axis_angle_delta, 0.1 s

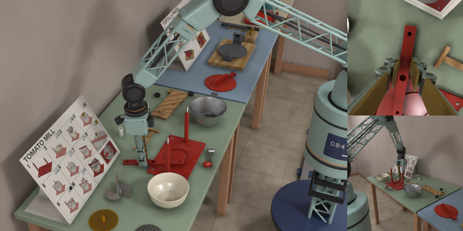R 497 -741 32, -2 7 -100, -95 -31 0, 25. Base. Camera 1757 -106 1270, -75 -30 -59, -37 93 0

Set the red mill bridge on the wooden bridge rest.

position: 0.0 0.0 0.4; gripper: 1.4
